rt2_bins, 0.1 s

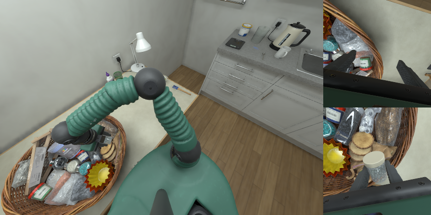R 417 23 251, 12 -15 -98, 51 -84 19, 41. L 350 441 269, 27 17 -95, -5 98 17, 110. Base. Camera 79 -50 844, 36 -40 -84, -75 -66 0

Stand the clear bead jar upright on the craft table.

0 136 110 127 131 117 123 170 130 123 126 127 130 115 0 128 128 128
